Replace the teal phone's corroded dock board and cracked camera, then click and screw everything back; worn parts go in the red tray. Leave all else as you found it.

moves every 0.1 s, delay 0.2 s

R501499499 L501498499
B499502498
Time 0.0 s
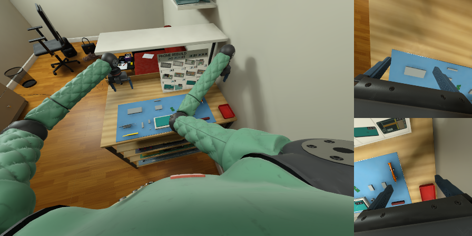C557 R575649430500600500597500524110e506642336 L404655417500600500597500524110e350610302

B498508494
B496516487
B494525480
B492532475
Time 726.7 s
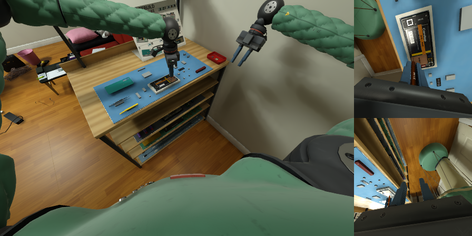C557 R576592396461587469562500422033e677557316 L492610399500600500479500598012e385518342

L499501499500544499500e500516504
L499501499500553499500
L499501499500555500500e501518505
L499501499500556500500
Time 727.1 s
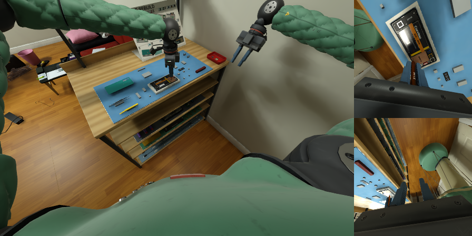C557 R576592396461587469562500422033e677557316 L492610399500600499514500599012e384520342

L499501499500556499500e501516504
L499501499500556499500
L499501499500555499500e502516504
L499501499500556499500
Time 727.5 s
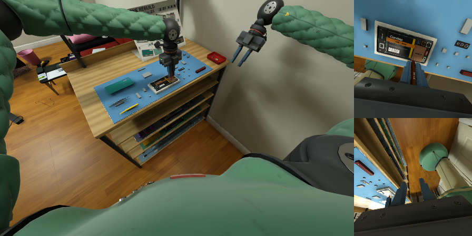C557 R576592396461587469562500422033e677557316 L492611399500600499583501556012e383526343

L500501499500556499500e501514503
L500501499501556499500
L500501499501556499500e502513503
L499501498500557499500
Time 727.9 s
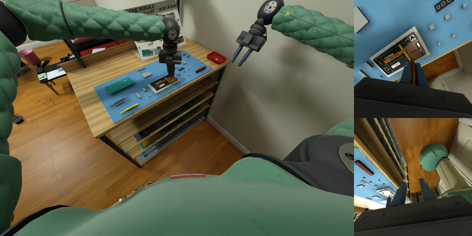C557 R576592396461587469562500422033e677557316 L492610399500600499598500478012e382530343

L499501498500556500500e504513504
L499501498500556500500
L500501498500555500500e503510503
L499501498500555499500
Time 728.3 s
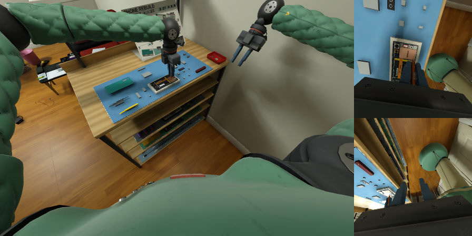C557 R576591396461587469562500422033e677557316 L492610399500600500549500413012e381533343

L499501498499555500500e503511503
L499501499499556500500
L500501499500556500500e504509503
L500501498500556499500
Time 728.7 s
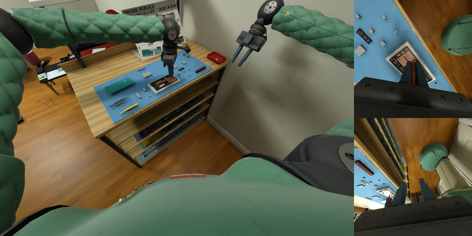C557 R576592396461587469562500422033e677557316 L492610399500600500470500405012e380536343

L499501498500555499500e504510503
L499501498500556500500
L499501498500557500500e504510503
L499501498500557500500
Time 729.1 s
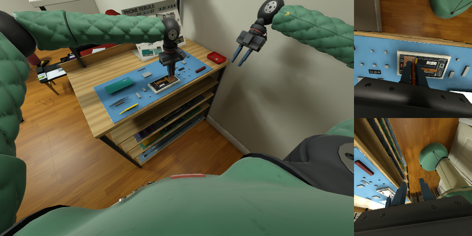C557 R576591396461587469562500422033e677557316 L492610399500600500410500457012e380538343

L499501498500555499500e504510503
L499501499500556500500
L499501499500553500500e505507503
L499501499500539500500
